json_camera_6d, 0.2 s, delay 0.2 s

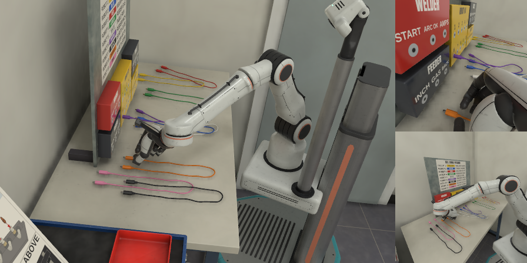R -219 88 1461, -58 67 46, 4 -55 83, 8, tips 24 45 154, 25 88 157, 9 62 105, -14 57 94, -31 55 85. Base. Camera 918, 11 -83 -55
{"arm": {"position": [-0.219, 0.088, 1.461], "rotation": [-0.811, -0.504, -0.298, 0.036, -0.550, 0.834], "gripper": 0.008, "thumb": [0.024, 0.045, 0.154], "index": [0.025, 0.088, 0.157], "middle": [0.009, 0.062, 0.105], "ring": [-0.014, 0.057, 0.094], "little": [-0.031, 0.055, 0.085]}, "base": [0.000, 0.000, 0.000]}

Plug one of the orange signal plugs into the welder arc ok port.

{"arm": {"position": [-0.226, 0.091, 1.468], "rotation": [-0.811, -0.503, -0.298, 0.036, -0.551, 0.834], "gripper": 0.008, "thumb": [0.024, 0.045, 0.154], "index": [0.025, 0.088, 0.157], "middle": [0.009, 0.062, 0.104], "ring": [-0.014, 0.057, 0.093], "little": [-0.030, 0.055, 0.085]}, "base": [0.000, 0.000, 0.000]}
